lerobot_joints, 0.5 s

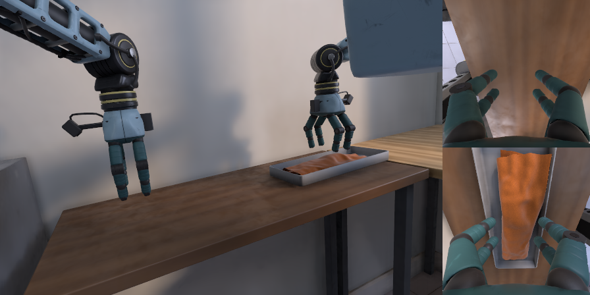R joints 103 62 -120 116 -93 70 58, 420 -259 71, 0 0 -100, -100 10 0, 67, tips 18 -40 131, 19 43 131, -19 39 131, -19 -40 131. L joints 102 58 -117 109 -89 72 39, 448 251 86, 0 0 -100, 98 -19 0, 59, tips 19 38 131, 19 -38 131, -19 -38 132, -19 38 132. Torso joints 648. Base. Camera -17 326 216, 85 -49 -18, -51 -85 -11
{"right_j1.pos": 103.1, "right_j2.pos": 62.4, "right_j3.pos": -120.5, "right_j4.pos": 115.6, "right_j5.pos": -92.9, "right_j6.pos": 70.1, "right_j7.pos": 57.6, "right_grip.pos": 60, "right_thumb_x.pos": 18.5, "right_thumb_y.pos": -39.9, "right_thumb_z.pos": 131.2, "right_index_x.pos": 18.6, "right_index_y.pos": 43.0, "right_index_z.pos": 130.9, "right_middle_x.pos": -18.6, "right_middle_y.pos": 39.1, "right_middle_z.pos": 131.2, "right_ring_x.pos": -18.6, "right_ring_y.pos": -39.9, "right_ring_z.pos": 131.5, "left_j1.pos": 102.4, "left_j2.pos": 57.7, "left_j3.pos": -117.0, "left_j4.pos": 109.2, "left_j5.pos": -89.0, "left_j6.pos": 72.2, "left_j7.pos": 39.0, "left_grip.pos": 53, "left_thumb_x.pos": 18.6, "left_thumb_y.pos": 37.6, "left_thumb_z.pos": 131.2, "left_index_x.pos": 18.6, "left_index_y.pos": -37.8, "left_index_z.pos": 131.1, "left_middle_x.pos": -18.6, "left_middle_y.pos": -38.3, "left_middle_z.pos": 131.6, "left_ring_x.pos": -18.6, "left_ring_y.pos": 37.5, "left_ring_z.pos": 131.7, "t1.pos": 647.7, "forward.pos": 0.0, "left.pos": 0.0, "turn_left.pos": 0.0}

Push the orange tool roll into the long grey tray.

{"right_j1.pos": 103.9, "right_j2.pos": 63.0, "right_j3.pos": -119.8, "right_j4.pos": 116.2, "right_j5.pos": -92.0, "right_j6.pos": 71.5, "right_j7.pos": 57.3, "right_grip.pos": 59, "right_thumb_x.pos": 18.5, "right_thumb_y.pos": -43.0, "right_thumb_z.pos": 131.2, "right_index_x.pos": 18.6, "right_index_y.pos": 43.3, "right_index_z.pos": 130.9, "right_middle_x.pos": -18.6, "right_middle_y.pos": 43.2, "right_middle_z.pos": 131.2, "right_ring_x.pos": -18.6, "right_ring_y.pos": -43.0, "right_ring_z.pos": 131.5, "left_j1.pos": 102.4, "left_j2.pos": 57.7, "left_j3.pos": -117.0, "left_j4.pos": 109.2, "left_j5.pos": -89.1, "left_j6.pos": 72.2, "left_j7.pos": 39.0, "left_grip.pos": 53, "left_thumb_x.pos": 18.6, "left_thumb_y.pos": 37.8, "left_thumb_z.pos": 131.2, "left_index_x.pos": 18.6, "left_index_y.pos": -37.7, "left_index_z.pos": 131.0, "left_middle_x.pos": -18.6, "left_middle_y.pos": -38.9, "left_middle_z.pos": 131.5, "left_ring_x.pos": -18.6, "left_ring_y.pos": 38.5, "left_ring_z.pos": 131.6, "t1.pos": 647.7, "forward.pos": -0.1, "left.pos": -0.2, "turn_left.pos": 0.0}
